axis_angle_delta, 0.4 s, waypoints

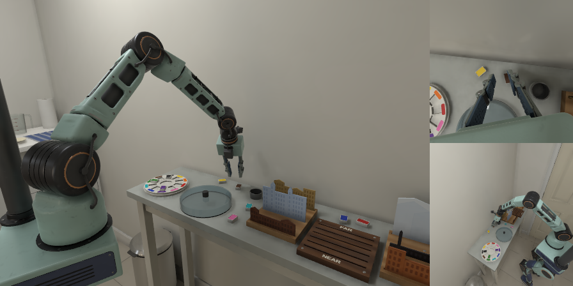R 626 259 77, 31 30 -90, 69 -72 0, 34. Base. Camera 59 -591 504, 47 84 -28, 87 -50 -4

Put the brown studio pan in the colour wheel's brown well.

position: 1.5 -0.7 -1.2; rotation: 0.08 -0.44 -0.89 1.1
base: 0.0 0.0 0.0
